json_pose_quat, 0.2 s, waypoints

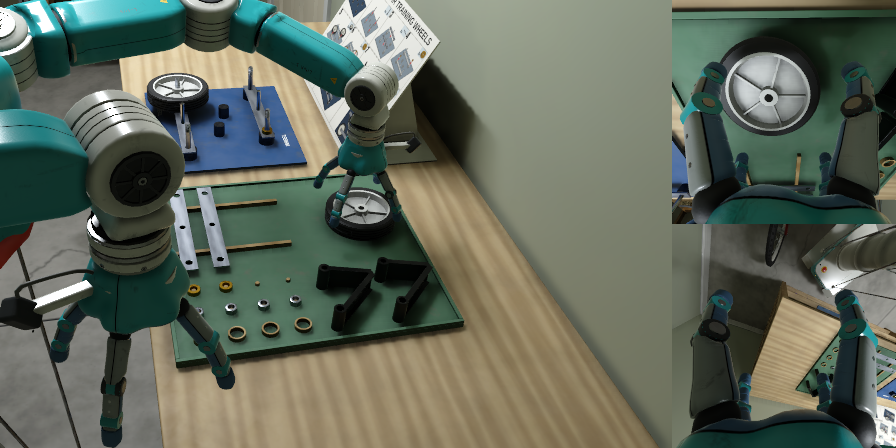R 460 -210 1174, -1 0 -100, -7 100 0, 126, tips 0 -73 123, 72 0 123, 0 72 123, -72 0 123. L 562 439 919, -1 0 -100, 95 -32 -1, 126, tips 0 77 121, 77 0 120, 0 -78 120, -77 0 120. Base. Camera 666 -617 1677, -10 79 -61, 98 19 9
{"right": {"position": [0.460, -0.210, 1.174], "rotation": [0.003, 0.035, -0.999, 0.001], "gripper": 0.126, "thumb": [0.000, -0.073, 0.123], "index": [0.072, 0.000, 0.123], "middle": [0.000, 0.072, 0.123], "ring": [-0.072, 0.000, 0.123]}, "left": {"position": [0.562, 0.439, 0.919], "rotation": [0.003, -0.813, -0.582, 0.002], "gripper": 0.126, "thumb": [0.000, 0.077, 0.121], "index": [0.077, 0.000, 0.120], "middle": [0.000, -0.078, 0.120], "ring": [-0.077, 0.000, 0.120]}, "base": [0.000, 0.000, 0.000]}

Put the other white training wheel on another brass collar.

{"left": {"position": [0.566, 0.453, 0.918], "thumb": [0.000, 0.078, 0.121], "index": [0.078, 0.000, 0.120], "middle": [0.000, -0.077, 0.120], "ring": [-0.077, 0.000, 0.121]}}
